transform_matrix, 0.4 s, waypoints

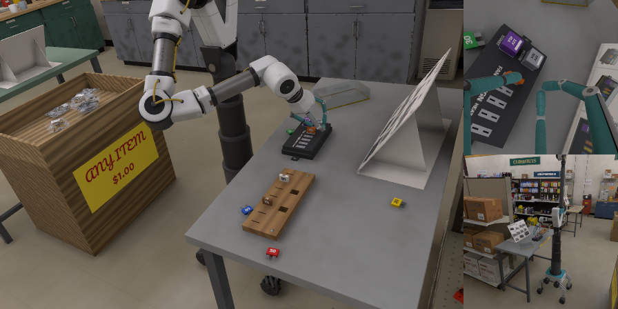R 443 -82 959, 17 58 -79, 97 3 23, 26, tips 0 -41 199, 7 4 200, -8 5 200. Base. Camera 884 -1143 1636, -52 65 -55, 83 54 -15
matrix: -0.160 0.972 0.173 0.443 0.811 0.030 0.584 -0.082 0.562 0.233 -0.793 0.959; gripper: 0.026; thumb: 0.000 -0.041 0.199; index: 0.007 0.004 0.200; middle: -0.008 0.005 0.200
base: 0.000 0.000 0.000

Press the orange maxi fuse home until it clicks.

matrix: -0.163 0.971 0.176 0.442 0.814 0.032 0.580 -0.083 0.557 0.238 -0.796 0.953; gripper: 0.037; thumb: 0.000 -0.058 0.201; index: 0.008 0.004 0.200; middle: -0.007 0.005 0.199
